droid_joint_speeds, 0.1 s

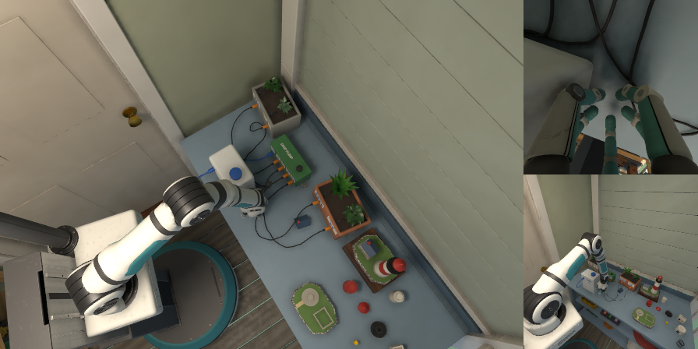R joints -18 62 99 30 21 102, 526 196 37, -4 17 -98, -39 -91 -14, 36, tips 0 -27 147, 24 -8 147, 15 21 147, -15 21 147, -27 -10 147. Torso joints 874. Base. Camera 507 -165 1474, 7 32 -95, 95 -32 -4

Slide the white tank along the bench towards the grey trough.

[0.00, 0.00, 0.00, 0.00, 0.00, 0.00, 0.77, 0.000, 0.000, 0.000, 0.000, 0.000, 0.000, 0.000, 0.000, 0.000, 0.000, 0.000, 0.000, 0.008, 0.010, 0.000, 0.000, 0.000, 0.000, 0.00]
